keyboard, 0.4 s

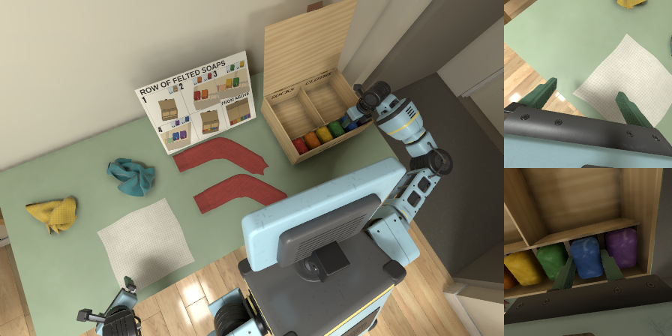R 518 949 519, 1 100 -1, 88 0 47, 46. L -336 930 -144, -44 86 26, 51 0 86, 110. Base. Camera 1868, 10 95 30, 99 -10 0

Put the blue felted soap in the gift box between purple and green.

R> f6 x2
